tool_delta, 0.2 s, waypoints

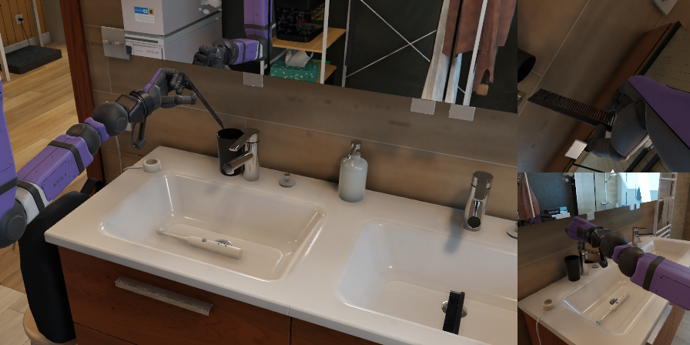R -146 490 1286, 97 -1 23, -23 -18 96, 8, tips 17 27 105, 18 66 105, 7 32 72, -8 29 65, -17 30 58. Base. Camera 1626, 0 49 87, 100 -1 0

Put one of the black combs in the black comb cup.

R526534503490497486492t500504498i501493497m500500501r500501499l501500501
